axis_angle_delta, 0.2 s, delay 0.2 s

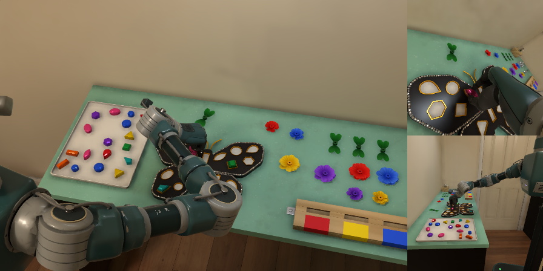R 590 -136 811, 2 -2 -100, 80 -59 3, 5, tips 15 32 124, 16 60 125, 7 45 63, -10 42 56, -22 41 51. Base. Camera -218 -618 1967, 57 31 -76, 44 -90 -4

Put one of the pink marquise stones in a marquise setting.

position: 0.0 0.0 -0.4; gripper: 0.7; thumb: 0.0 -0.1 0.0; index: 0.0 0.1 0.0; middle: 0.0 0.0 0.0; ring: 0.0 0.0 0.0; little: 0.1 -0.1 0.1
base: 0.0 0.0 0.0
